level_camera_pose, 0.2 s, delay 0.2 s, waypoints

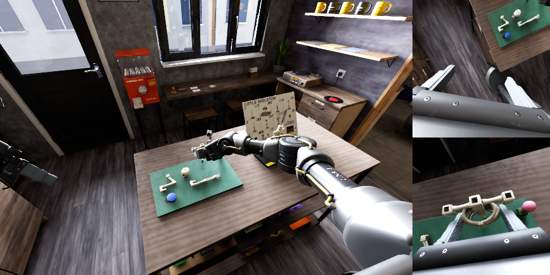R -17 626 640, -27 71 65, 92 1 38, 76. L -394 289 229, 7 96 25, 97 0 -26, 110. Base. Camera 731, 0 63 78, 100 0 0
R496656410473571565592501538076 L401572307507596525597500474110 B500500500

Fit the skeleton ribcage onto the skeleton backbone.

R506639411473571565593501538066 B500500499
